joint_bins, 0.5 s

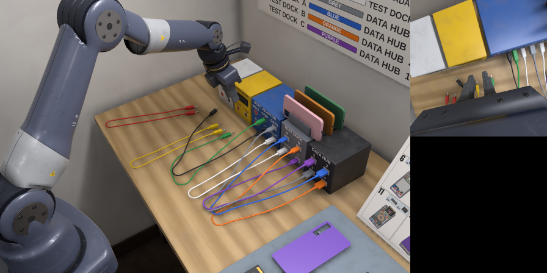R joints -1 52 61 -8 50 23, 690 -11 115, 28 -10 -95, -32 -95 0, 20. Torso joints 488. Camera -18 -600 771, 53 54 -66, 65 -75 -9

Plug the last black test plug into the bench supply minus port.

98 146 111 118 133 162 46 128
